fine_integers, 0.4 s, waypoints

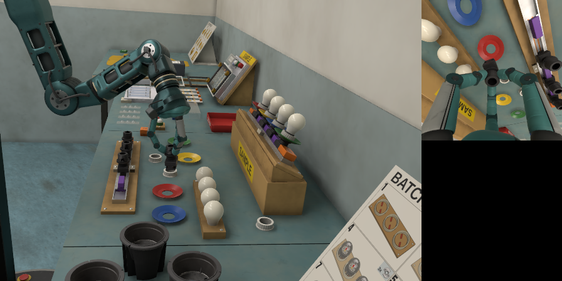R 478 -55 918, 7 2 -100, -63 77 -3, 21, tips 0 -18 151, 17 10 151, -16 9 151. Base. Camera 598 -1069 1318, -2 94 -34, 100 5 7
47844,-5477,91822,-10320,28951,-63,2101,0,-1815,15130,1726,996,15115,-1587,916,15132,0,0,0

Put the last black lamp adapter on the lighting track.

38810,-13040,90826,-11646,28128,-320,637,0,-221,14294,-305,-185,13879,614,-326,13708,-2,0,-1
